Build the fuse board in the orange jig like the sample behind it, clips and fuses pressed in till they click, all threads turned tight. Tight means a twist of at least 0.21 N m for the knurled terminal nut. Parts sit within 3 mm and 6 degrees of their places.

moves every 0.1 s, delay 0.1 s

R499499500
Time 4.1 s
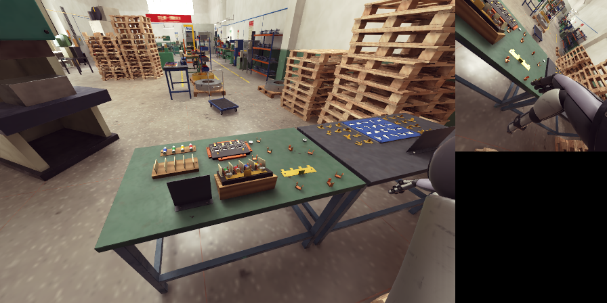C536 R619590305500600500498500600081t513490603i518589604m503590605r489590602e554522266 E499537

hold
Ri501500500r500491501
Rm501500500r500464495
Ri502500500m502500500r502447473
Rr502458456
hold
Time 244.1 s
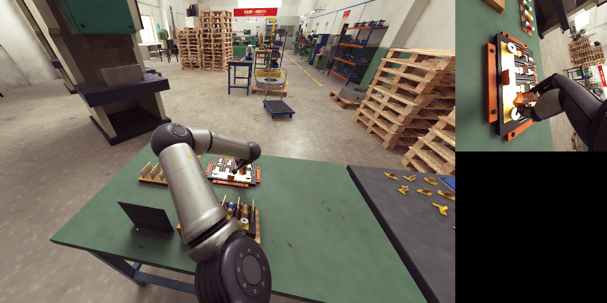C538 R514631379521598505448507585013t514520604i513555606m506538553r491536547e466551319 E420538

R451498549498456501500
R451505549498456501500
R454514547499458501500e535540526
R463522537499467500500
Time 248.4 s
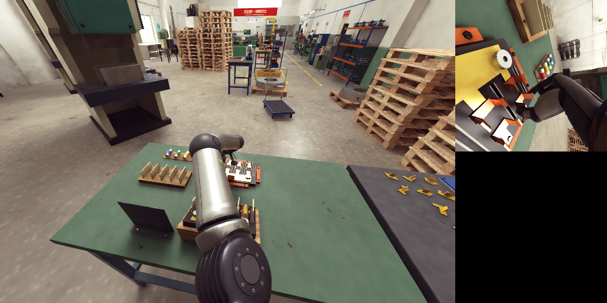C538 R487643407506594533401500517017t514518604i513557606m506538553r491536547e483565331 E420538

R501489499t499496500i499508500m500499505r500499504
R500481499r500499504
R500476499m500500505r500499505
R499477498m500500505r500499504
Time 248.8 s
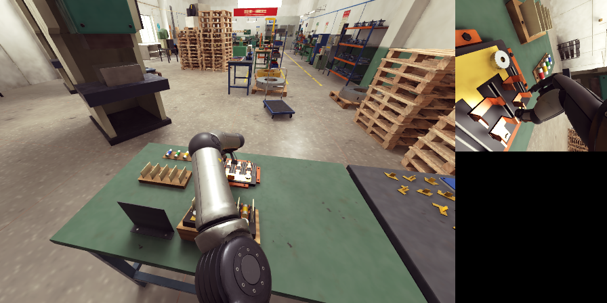C538 R487640407506594533401500517026t513513604i513565606m506537557r491535550e482564330 E420538

R500484499r500499504
hold
hold
hold
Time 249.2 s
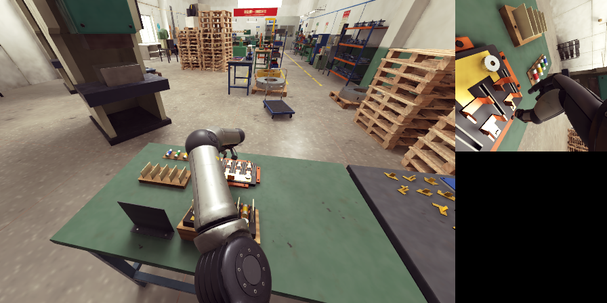C538 R487634407506594533401500517026t513513604i512566606m506537562r491534555e481561329 E420538

hold
hold
Rt513507501i500508500m499500506r500500501
Rt534523495i503527495m498508527r500499513
Rt543541482i506540487m497545543r498521540
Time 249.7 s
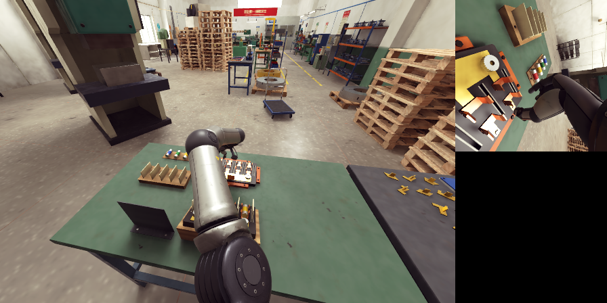C538 R487634407506594533401500517025t521516605i512571606m505537566r491534556e481561329 E420538

Rt530554467i507538482m498582523r495565539
Rt499556462i507528482m500581494r494582514
Rt488537472r496563489
Rt490515490i502504497m501510493r499527485
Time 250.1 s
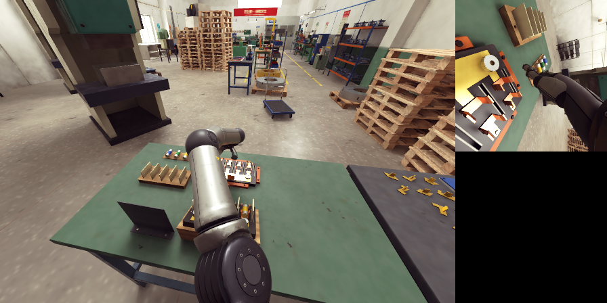C538 R487634407506594533401500517027t558578568i521616586m503619595r486603597e481561329 E420538

Rt497500501i498490508m500494505r500508493
Rt498488509i493466521m499460517r501484510
Rt490477511i492442521m500426499r503444512
Rt480467506i496437510m502427471r505422485
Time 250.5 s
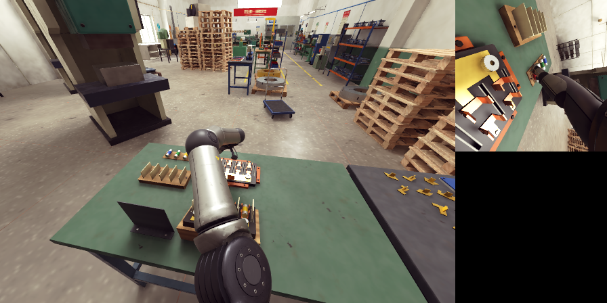C538 R487634407506594533401500517006t548579570i516597600m503598604r486607594e481561329 E420538

Rt473465496i499457501m503455460r505440461
Rt481474495i501480497r503473459
Rt488485495
Rt495496498m500499495
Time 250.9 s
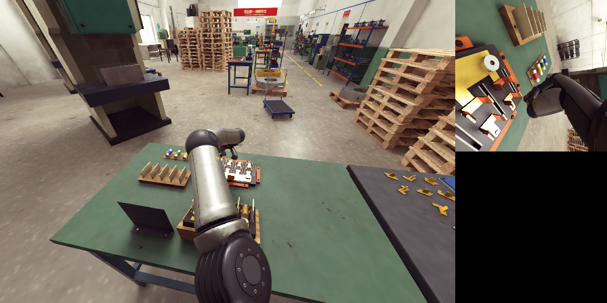C538 R487634407506594533401500517000t522542570i514544606m505537566r492534560e481561329 E420538

R499499499500501500500t497497498i500496499
R500500499496507503500r500500499
R500500499492514507500
R501501500489521512500e506504503
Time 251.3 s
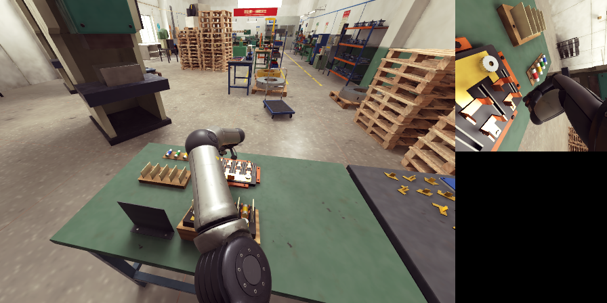C538 R487634407505595531402499521000t518538567i514541605m505536563r492533556e481561329 E420538

R502502500488525515500
R502503500489528517500
R502503499490529519500
R502503499491530520500
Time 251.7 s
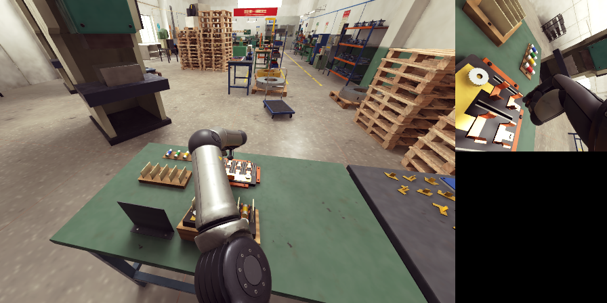C538 R487635406496598518413488548000t518537567i514540605m505536563r492534556e483562330 E420538

R503505498493529519500
R502512499495522515500
R501518499498513509500
R500521499499506504500
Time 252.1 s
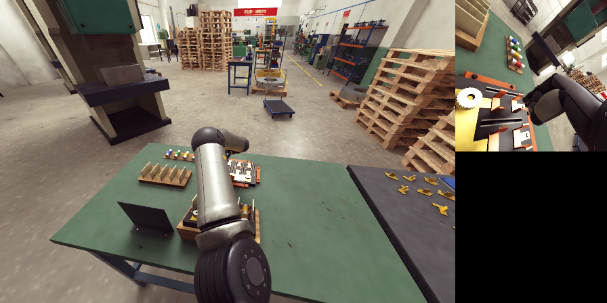C538 R488638406481597514436477573000t518537567i514540605m505536563r492534556e485560330 E420538

R500519499
R500517499
R500516499
R500515499
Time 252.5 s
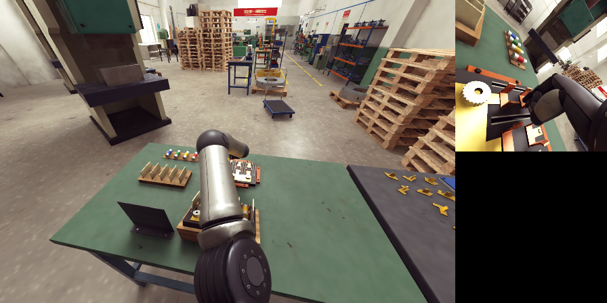C538 R488644406479597514439476575000t518537567i514540604m505536563r492534556e488563331 E420538

R500518498i500501500
R500520499
Ri500501501
R500519499i500501500
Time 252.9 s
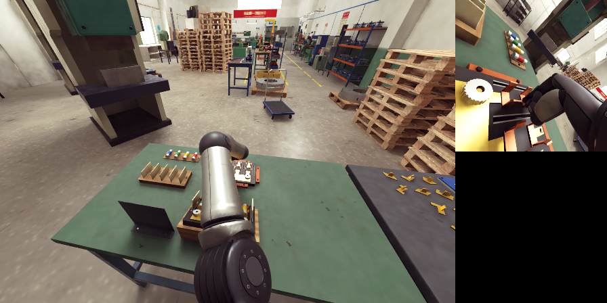C538 R487645408478596516439474574000t518537567i515539604m505536562r492534556e489565334 E420538

R500518500
R500512500
R500504500i500503501
R500493499i499504501e490494497
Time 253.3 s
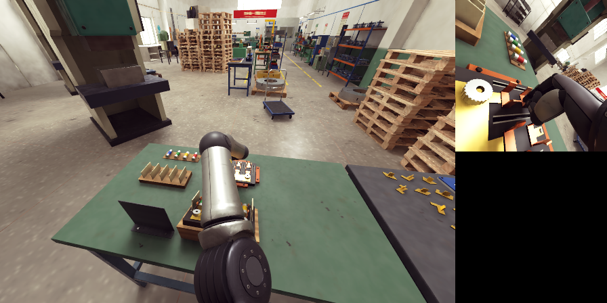C538 R487645408478596516439474574000t518537567i514541604m505536563r492534556e489565334 E420538

R500483499i500499500
R499475499i499503501
R499472498i500498500
R499479497i500498499
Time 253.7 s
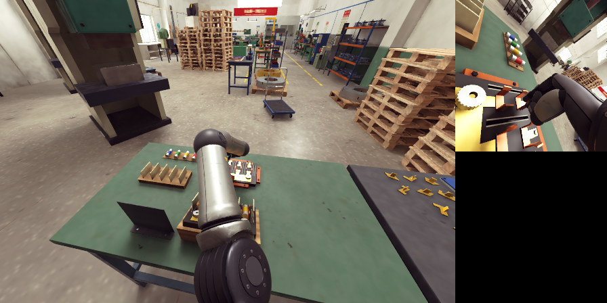C538 R488640406479597514438476575000t518537567i514543605m505536563r492534556e486562330 E420538

hold
Ri500499500
Ri500498500
R500499499i500498500
